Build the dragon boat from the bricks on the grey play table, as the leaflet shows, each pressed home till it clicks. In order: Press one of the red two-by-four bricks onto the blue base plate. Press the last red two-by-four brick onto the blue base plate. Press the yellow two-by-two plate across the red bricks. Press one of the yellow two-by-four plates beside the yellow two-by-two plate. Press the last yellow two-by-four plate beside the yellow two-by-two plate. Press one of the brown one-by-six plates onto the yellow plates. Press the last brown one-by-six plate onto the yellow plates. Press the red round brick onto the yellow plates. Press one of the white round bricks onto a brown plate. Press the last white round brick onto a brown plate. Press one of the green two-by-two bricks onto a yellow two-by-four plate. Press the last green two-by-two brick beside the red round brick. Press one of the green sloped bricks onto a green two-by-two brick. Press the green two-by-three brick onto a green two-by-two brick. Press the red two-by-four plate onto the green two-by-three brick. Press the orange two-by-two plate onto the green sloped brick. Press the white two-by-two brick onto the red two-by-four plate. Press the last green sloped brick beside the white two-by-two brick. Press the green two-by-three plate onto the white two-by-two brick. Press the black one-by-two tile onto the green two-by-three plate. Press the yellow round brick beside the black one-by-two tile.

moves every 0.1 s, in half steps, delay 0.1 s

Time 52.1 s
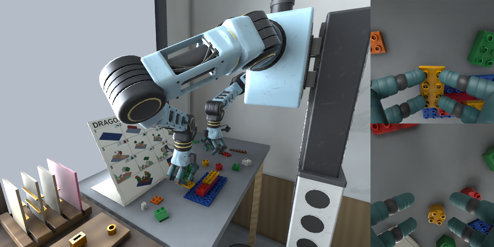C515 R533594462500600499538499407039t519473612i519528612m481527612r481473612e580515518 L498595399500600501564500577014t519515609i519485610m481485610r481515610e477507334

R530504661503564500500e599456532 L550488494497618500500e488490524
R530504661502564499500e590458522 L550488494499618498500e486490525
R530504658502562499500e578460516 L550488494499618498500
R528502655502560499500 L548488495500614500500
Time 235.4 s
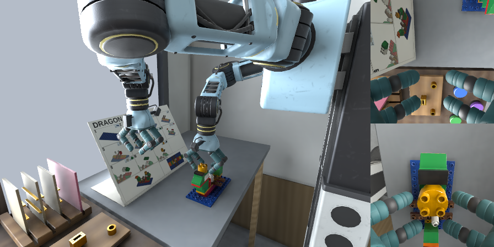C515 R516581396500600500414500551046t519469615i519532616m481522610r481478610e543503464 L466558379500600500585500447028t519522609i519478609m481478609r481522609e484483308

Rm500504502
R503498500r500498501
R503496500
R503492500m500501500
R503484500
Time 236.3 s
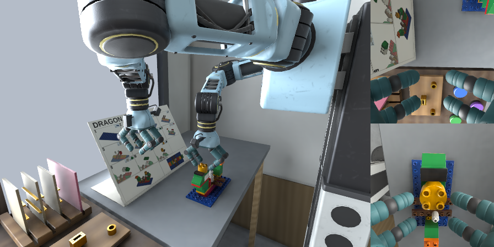C515 R516577396500600500414500551041t519472613i519529613m481528612r481472612e543501465 L467558379500600500585500447028t519522609i519478609m481478609r481522609e484483308

R483398470
R482400468
R486418473
R493450483
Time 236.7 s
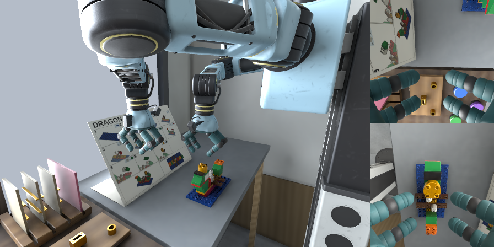C515 R514564393500600500414500551041t519472613i519529613m481528612r481472612e541495462 L467558379500600500585500447028t519522609i519478609m481478609r481522609e484482308

hold
R502492499
hold
hold
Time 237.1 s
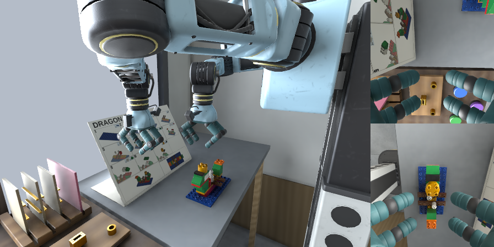C515 R512556390500600500414500551041t519472613i519529613m481528612r481472612e540492461 L467558379500600500585500447028t519522609i519478609m481478609r481522609e484482308

hold
hold
hold
hold
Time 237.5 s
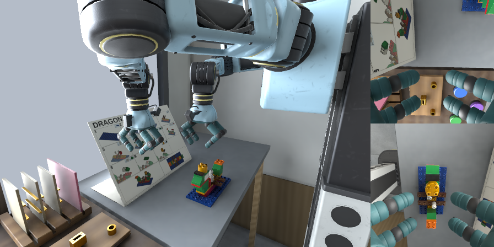C515 R512556390500600500414500551041t519472613i519529613m481528612r481472612e540492461 L467558379500600500585500447028t519522609i519478609m481478609r481522609e484482308

hold
hold
hold
hold
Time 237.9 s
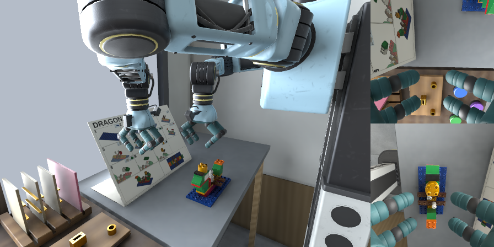C515 R512556390500600500414500551041t519472613i519529613m481528612r481472612e540492461 L467558379500600500585500447028t519522609i519478609m481478609r481522609e484482308

done
